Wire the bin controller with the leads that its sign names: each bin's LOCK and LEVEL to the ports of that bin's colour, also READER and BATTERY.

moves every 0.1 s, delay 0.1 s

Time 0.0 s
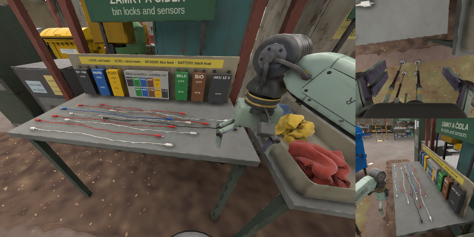C535 R545569309500600500596500472120e582543235 E516535

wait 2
R498501501500501501500
R494501502501501503500
R490502503502502505500
R486503504502503507500e501502497
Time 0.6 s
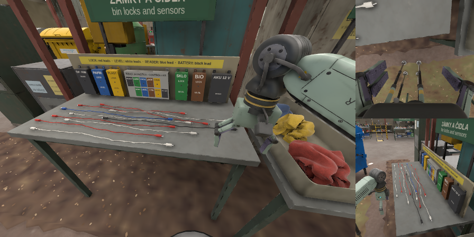C535 R543569309497600501595503470120e582544235 E516535

R482503505502505509500e500501496
R478502505503506511500e501503496
R474501506503507514500e502505497
R471500507503508516500e503507497
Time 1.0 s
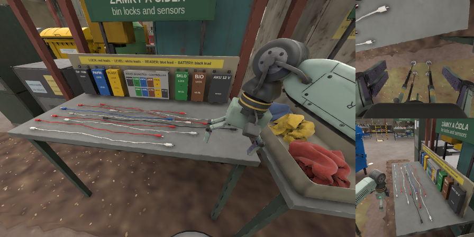C535 R535570312483598506591518463120e583544234 E516535

R467498508502510518500e503507497
R464495508501512521500e502507496
R462491508500513523500e503508495
R461486507499514525500e503509495
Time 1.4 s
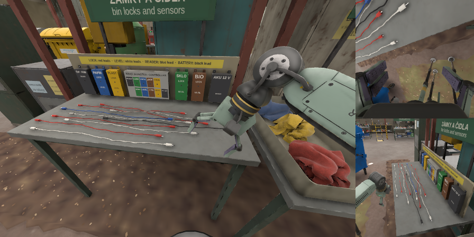C535 R520569316457589513575543450120e584547233 E516535

R460480508497515528500e503510495
R460475509494517531500e503511495
R464470510492518532500e504512494
R469465511489519534500e504513493
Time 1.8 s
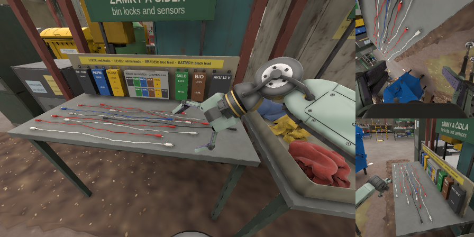C535 R502560320429566523538564433120e585550231 E516535

R474460513486519536500e504513493
R481457515484519538500e503513494
R489456518482519540500e503514494
R499455521478520542500e503515493
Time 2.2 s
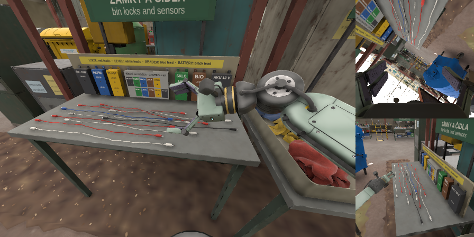C535 R492542326411528537482552417120e586554228 E516535

R510458523476519543500e503516493
R519463525474518544500
R524469528470516547500
R520472528465511550500
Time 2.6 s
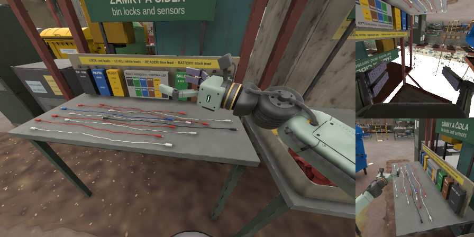C535 R497525336420489559442493419120e587560225 E516535

R511477526461503550500
R501483524460498548500
R497491523460497546500
R496499523459496546500
